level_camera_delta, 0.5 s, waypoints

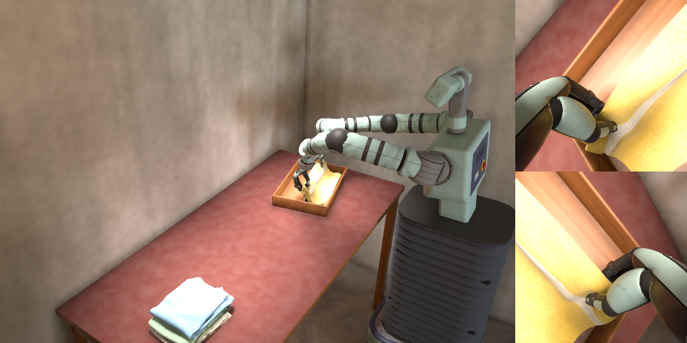R 275 1075 1923, 38 91 -15, -85 41 33, 6, tips 13 30 104, 18 48 104, 3 49 104. L 190 1075 1723, 37 91 -17, 82 -41 -39, 6, tips 14 -31 104, 17 -49 105, 4 -50 105. Base. Camera 1151, -1 50 87, 100 2 0

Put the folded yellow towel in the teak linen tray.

R487528506503500508494t502519492i499488495m500495498 L487528505504500508494t501479491i500513495m500507497
